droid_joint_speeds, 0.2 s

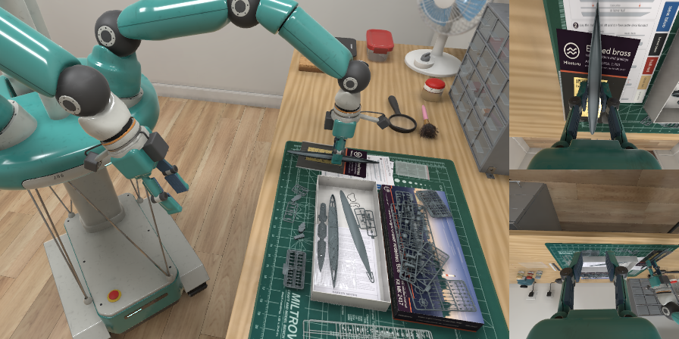R joints -31 46 93 -17 28 -8, 539 108 924, 28 34 -90, -76 64 0, 40. L joints 39 55 55 -18 58 -166, 508 572 770, 0 0 -100, 71 -71 0, 20. Torso joints 515. Camera 978 -24 1402, -60 41 -69, 57 82 0

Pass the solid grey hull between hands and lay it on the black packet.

[0.00, 0.00, 0.00, 0.00, 0.00, 0.00, 0.59, 0.00, -0.02, 0.03, 0.00, -0.01, 0.00, 0.89, 0.000]
